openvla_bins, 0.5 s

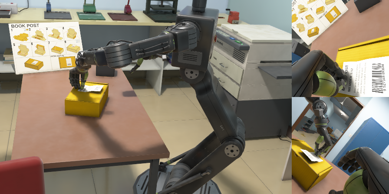R -103 -154 1831, -66 75 8, -66 -52 -54, 55, tips 15 12 124, 21 82 126, 4 82 125, -13 82 121, -28 84 109. L -315 -51 1717, -11 88 46, 43 46 -78, 0, tips 15 -44 123, 22 -52 126, 4 -49 124, -12 -51 122, -27 -52 110. Base. Camera 762, 8 -91 -40

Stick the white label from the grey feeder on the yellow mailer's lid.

127 128 128 128 128 128 145 128 128 128 128 128 128 128 128 128 128 128 128 128 128 128 140 124 131 126 141 134 0 128 128 128 128 128 128 128 128 128 128 128 128 128 128 128 128 128 128
